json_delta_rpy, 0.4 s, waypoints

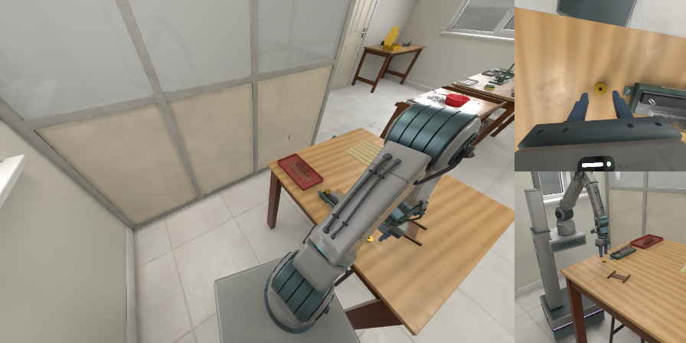R 157 -427 832, 0 1 -100, 90 43 0, 44. Base. Camera 1 126 1514, 67 -21 -71, -30 -96 0

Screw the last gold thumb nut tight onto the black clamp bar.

{"arm": {"position": {"x": 0.5, "y": 1.7, "z": -44.9}, "rotation": {"roll": -0.2, "pitch": -0.4, "yaw": 11.1}}}
